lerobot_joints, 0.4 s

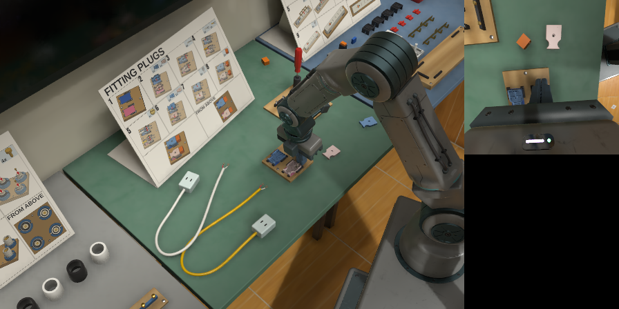R joints -9 27 -27 126 2 31 91, 431 -139 789, -6 -18 -98, -95 31 0, 0. Torso joints 412. Base. Camera 146 788 1932, 30 -57 -76, -90 -44 -2
{"j1.pos": -8.6, "j2.pos": 26.6, "j3.pos": -27.0, "j4.pos": 125.8, "j5.pos": 1.7, "j6.pos": 30.8, "j7.pos": 90.6, "grip.pos": 0, "t1.pos": 411.8, "forward.pos": 0.0, "left.pos": 0.0, "turn_left.pos": 0.0}

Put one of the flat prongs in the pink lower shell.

{"j1.pos": -8.8, "j2.pos": 26.5, "j3.pos": -27.1, "j4.pos": 125.8, "j5.pos": 1.6, "j6.pos": 30.9, "j7.pos": 90.6, "grip.pos": 14, "t1.pos": 411.8, "forward.pos": 0.0, "left.pos": 0.0, "turn_left.pos": 0.0}
